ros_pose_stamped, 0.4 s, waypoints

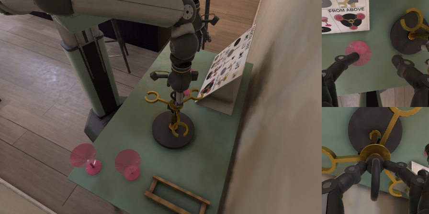R 606 13 232, 0 0 -100, -76 65 0, 24, tips 0 -22 145, 23 80 144, 0 19 146, -23 77 145. L 519 202 302, 30 -2 -95, 21 -97 9, 50, tips 0 35 145, 23 -99 132, 0 -33 146, -23 -102 129. Base. Camera 869 -332 761, -42 42 -80, 69 72 1
right_pose: {position: {x: 0.6056, y: 0.0126, z: 0.2319}, orientation: {x: 0.420, y: -0.907, z: 0.001, w: 0.001}}
right_gripper: {position: 0.0237}
right_thumb: {thumb_x: 0.0000, thumb_y: -0.0221, thumb_z: 0.1448}
right_index: {index_x: 0.0230, index_y: 0.0799, index_z: 0.1445}
right_middle: {middle_x: 0.0000, middle_y: 0.0193, middle_z: 0.1459}
right_ring: {ring_x: -0.0230, ring_y: 0.0773, ring_z: 0.1450}
left_pose: {position: {x: 0.5188, y: 0.2021, z: 0.3021}, orientation: {x: 0.982, y: 0.110, z: 0.150, w: 0.028}}
left_gripper: {position: 0.0500}
left_thumb: {thumb_x: 0.0000, thumb_y: 0.0350, thumb_z: 0.1446}
left_index: {index_x: 0.0230, index_y: -0.0990, index_z: 0.1324}
left_middle: {middle_x: 0.0000, middle_y: -0.0327, middle_z: 0.1464}
left_ring: {ring_x: -0.0230, ring_y: -0.1025, ring_z: 0.1290}
base: {forward: 0.0000, left: 0.0000, turn_left: 0.000}

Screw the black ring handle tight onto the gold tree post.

right_pose: {position: {x: 0.6065, y: 0.0130, z: 0.2322}, orientation: {x: -0.035, y: -0.999, z: 0.000, w: 0.002}}
right_gripper: {position: 0.0090}
right_thumb: {thumb_x: 0.0000, thumb_y: -0.0094, thumb_z: 0.1406}
right_index: {index_x: 0.0230, index_y: 0.0777, index_z: 0.1455}
right_middle: {middle_x: 0.0000, middle_y: 0.0028, middle_z: 0.1399}
right_ring: {ring_x: -0.0230, ring_y: 0.0777, ring_z: 0.1449}
left_pose: {position: {x: 0.5187, y: 0.2022, z: 0.3025}, orientation: {x: 0.982, y: 0.110, z: 0.151, w: 0.028}}
left_gripper: {position: 0.0497}
left_thumb: {thumb_x: 0.0000, thumb_y: 0.0354, thumb_z: 0.1446}
left_index: {index_x: 0.0230, index_y: -0.1030, index_z: 0.1285}
left_middle: {middle_x: 0.0000, middle_y: -0.0329, middle_z: 0.1465}
left_ring: {ring_x: -0.0230, ring_y: -0.1018, ring_z: 0.1294}
base: {forward: -0.0002, left: 0.0000, turn_left: 0.000}
